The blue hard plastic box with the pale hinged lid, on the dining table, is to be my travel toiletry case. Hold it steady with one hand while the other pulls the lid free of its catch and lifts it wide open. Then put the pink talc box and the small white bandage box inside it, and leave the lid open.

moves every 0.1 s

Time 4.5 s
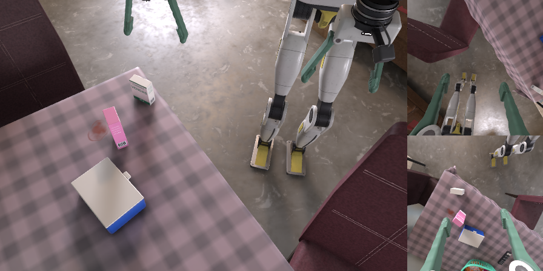C556 R469635413500600500598500480124e454527479 L569632372500600500402500520124e639545385

L500500500500500500497
R498498498499495499500 L499500499499502501500
R496496495497488498500 L498500497498504502489e503496499
R492493492495479497500 L497501493496508503500e506487502
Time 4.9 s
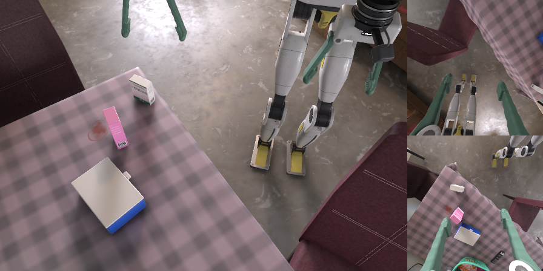C556 R468634412502600497600497493124e453527481 L569632371498600498403499525113e640544385

R489489489493471496500 L494501490494514504490e509485504
R487487487491466495500 L493501488492517505500e511490500
R486488486489465496500 L493501486491518506489
R487489486488465498500 L493502486490518505500
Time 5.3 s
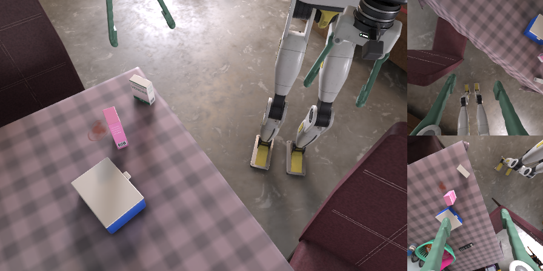C556 R462629406513598486590494543124e451530487 L566633365489598487413497549095e644540385

R487486485487465499500 L492500485489518505490
R487487486486466500500 L493501486489518504500
R487487486485466501500 L493501486488518503489
R486487486485466502500 L492501486488517503500
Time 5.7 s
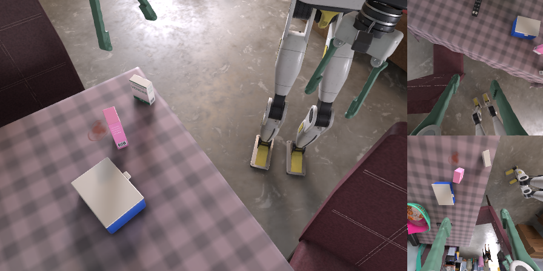C556 R456623400524594475555508583124e449532492 L563633359479594474430503571076e649539384

R486487486484467503500 L492501486488517502489e507497499
R487487486482468504500 L493501486487517502500e506496499
R487487487481469504500 L493500486486517502490e507498498
R487487487481469505500 L493501487486516501500e505498499
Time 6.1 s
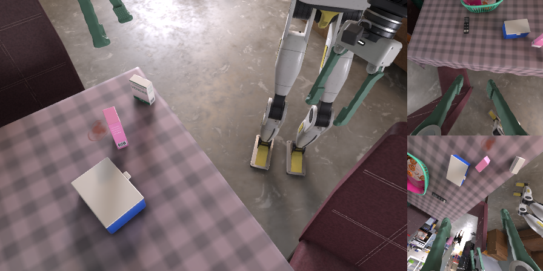C556 R451617394533587465509534593124e448533494 L559634352469587463450518585059e652538384

R486487486480469507500 L493501486486516500489
R486487485479470508500 L492500486485516500500
R487486485478471508500 L492500486485515499491
R487487486478472508500 L493502486485514498500
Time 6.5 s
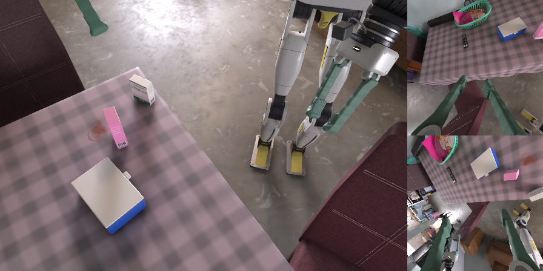C556 R445611387542579455464560572124e448534494 L556634346460579453472538588042e653538383

R486487487477473509500 L493501487484514498500
R486487487476475510500 L493501487484514498500
R487487486475475511500 L493500486483513498500e500501499
R487487486475476512500 L493500486483512498500e497500500
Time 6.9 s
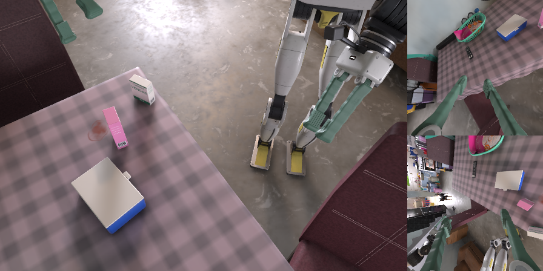C556 R439605381550568447433569526124e447537491 L553634340452567443491561579042e653539383

R486486486474477512500 L493500486483512497500e496501501
R486488487473478513500 L493502487483512496500e496505499
R486484485472479513500 L492498486482511496500e501511495
R486490487473481513500 L494503488482510495500e507524488
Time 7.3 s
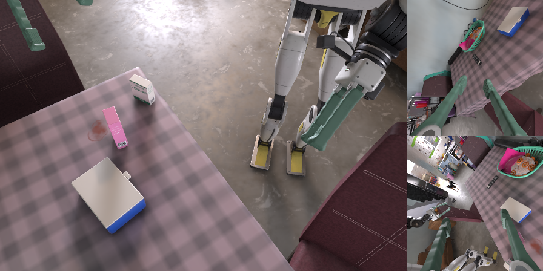C556 R432599375557556440420554474124e444544488 L550635335445555436508579561042e651542382

R486486486471482514500 L493499485481510496500e508525489
R488488487473484514500 L494502487482508496500e506524490
R489489489476487513500 L495500490484507496500e506521492
R489490490477488512500 L495499491487506496500e505517494
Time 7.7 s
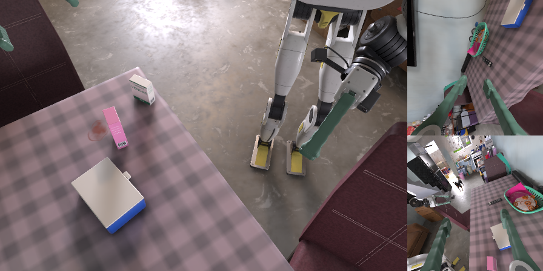C556 R427593370562544435422519440124e442553483 L547634329441542431520591537042e654552378

R491491492480490510500 L496500493490504497500e503512496
R493494493485493507500 L497501495492503499500e500508498
R496496496491497504500 Le501504499
L500501500499501500500
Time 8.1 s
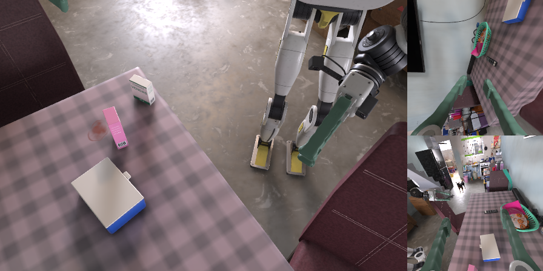C556 R424591368563538433427499431124e441561478 L546635327439537429524593528042e655556377

R501499500
hold
hold
R500502499 L499499500
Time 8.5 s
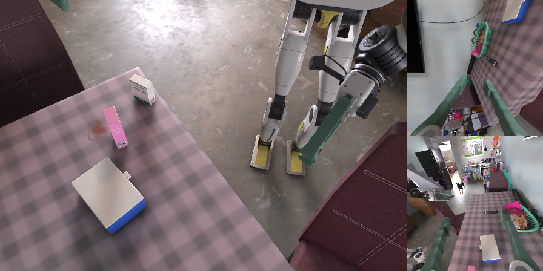C556 R425591368563537432427499431124e441561478 L546635327439536430524593528042e655555377

R500504500
R500505500e499504500 Le501502498
R500506500e499506500
R500507500501500499500e500507500
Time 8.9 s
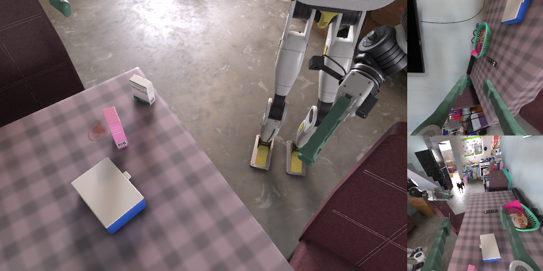C556 R425594368563538432427500432124e441563478 L546635328439537430524593528042e655556376

R500506500e499506500 Le503502497
R500509500e499507500 L500499499e503504497
R500510500e499509501 L500499500e503505496
R500511500e499511501 Le503506496
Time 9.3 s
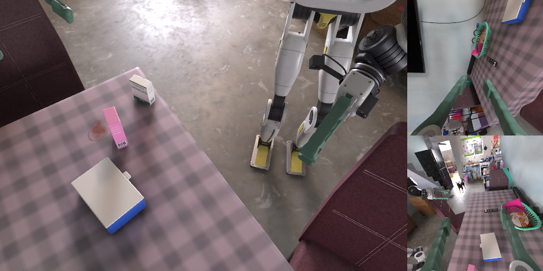C556 R425598368564538433427501432124e440566478 L546635327439537430524593528042e657558374

R499512500e499512500 Le504508496
R500512499e499512500 Le504507496
R501515500e499513500 Le503509496
R500516500e499514501 Le504509497
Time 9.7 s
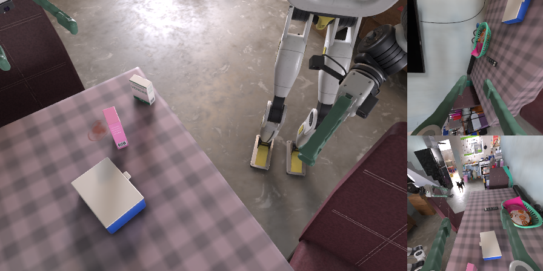C556 R425604367564538433427501432124e439571479 L546634327439537430524593528042e659562373

R500515500e499515501 Le504508497
R500517501e499516500 Le503510498
R500517500e499516500 Le503509498
R500518500e499516500 Le502510499
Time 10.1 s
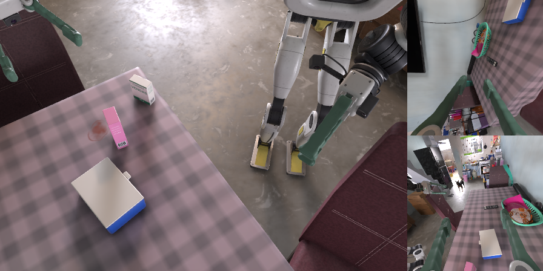C556 R425612367564538433427501432124e439578479 L546634327439537430524593528042e660566371

R500519501e499517501 Le503510499
R500518500e499517501 Le503509499
R500517500e499516500 Le502509500
R500515500e500515500 Le502508500
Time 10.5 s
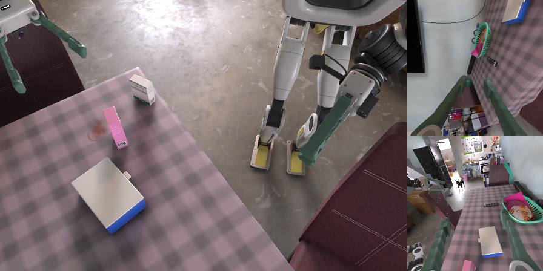C556 R425620367564538433427501432124e438585479 L546634327439537430524593528042e662570371

R500515500e500515500 Le501508501
R500517500e500516500 Le502509501
R500517500e500516500 Le502509501
R500517500e500516500 Le501508501
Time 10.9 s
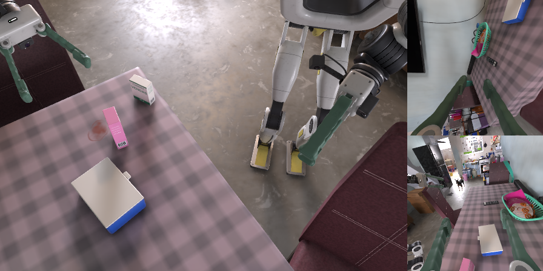C556 R425628367564538433427501431124e438592479 L546634327439537430524593528042e663574371

R500516500e500515500 Le501508501
R500515500e500515500 Le501508501
R500517500e500516500 Le501508502
R500518500e500517500 Le501509502
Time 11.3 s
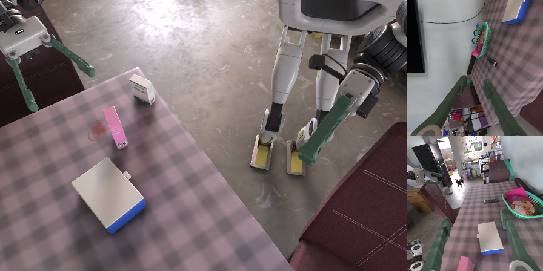C556 R425635367564538433427501432124e438599479 L546634327439536430524593528042e664577372

R500519500e499517500 Le502509502
R500518500e500516500 Le501509502
R500518500e500516499 Le501509502
R500518500e500516499 Le501509502
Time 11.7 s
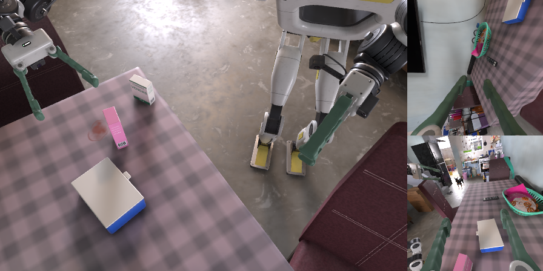C556 R425643367564538433427501432124e438607479 L546634327439537430524593528042e664581372

R500518500e500516500 Le501509502
R500518500e499516500 Le501508502
R500517500e500516500 Le501508502
R500517500e500516500 Le501509502
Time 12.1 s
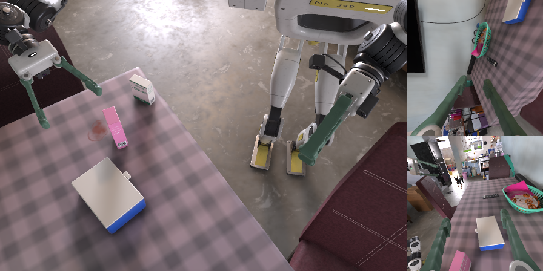C556 R425650367564537433427501432124e437614479 L546634327439536430524593528042e665585373

R501519501e500517499 Le501510502
R501520500e500518499 Le501510502
R500520500e499518500 Le501511502
R499520500e499518500 Le501511502
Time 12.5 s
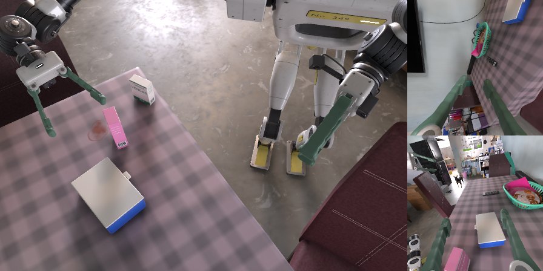C556 R425659367564538433427501432124e437621479 L546634327439537430524593528042e666589374

R500519500e499518499 Le501510502
R500518500e500517499 Le500511502
R500517500e500517500 Le500511502
R500516500e500517500 L500501500e500511502
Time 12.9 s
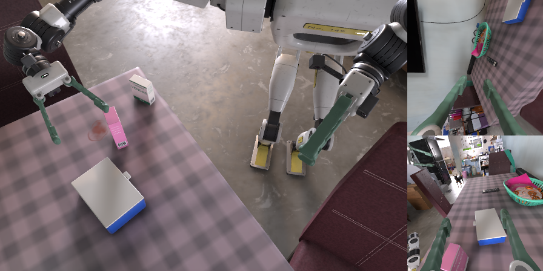C556 R425667367564538433427501432124e437629478 L546634327439537430524593528042e666594374

R500515500e500516500 Le500512502
R500514500e500515499 Le500512500
R500513500e500513499 Le500513498
R501511500e500511500 Le499513497
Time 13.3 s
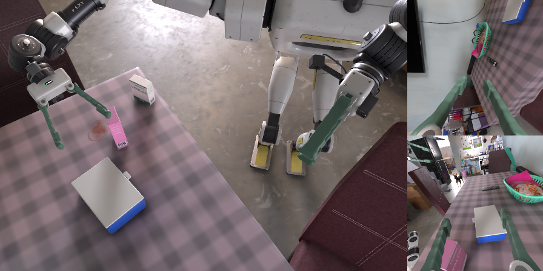C556 R425674367564538433427501432124e437636478 L546634327439537430524593528042e666599374

R501510500e500510500 Le499513496
R500509500e500509499 Le499512496
R500508500e500508499 L500501499e499510496
R500507500e500506500 Le498509497
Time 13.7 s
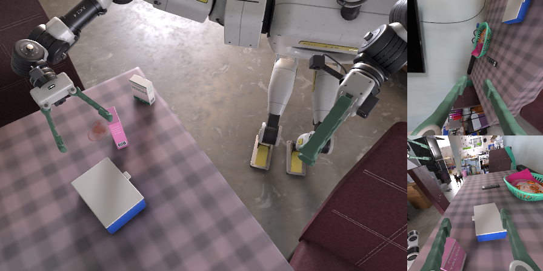C556 R425677367564537433427501432124e437640478 L546634327439537430524593528042e666604373

R500505500e500505500 L500502500
R500504501e500504500
R500503500
R500502500
